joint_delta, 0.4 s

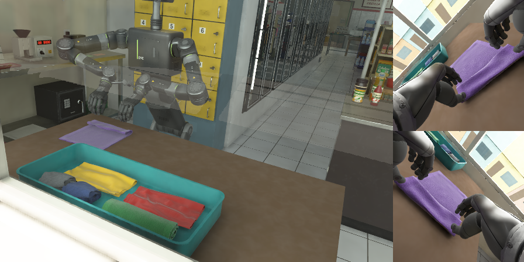R joints 79 38 -117 131 9 -76 100, 376 -80 875, 19 3 -98, 95 25 20, 29, tips 15 26 123, 21 69 125, 4 70 125, -12 69 121, -28 72 109. L joints 53 39 -91 132 4 -89 86, 366 83 875, 19 0 -98, -97 11 -19, 29, tips 15 -26 124, 21 -69 125, 4 -71 125, -12 -70 121, -28 -72 109. Torso joints 334. Base. Camera 1576 1057 1463, -84 -39 -38, -46 89 9

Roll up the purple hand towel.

R466506500473480544534497t500500501i500499500m500499501r500500500l500500500 L473506505472498551534499t500502500i501500500m500503500r500500500l500500500
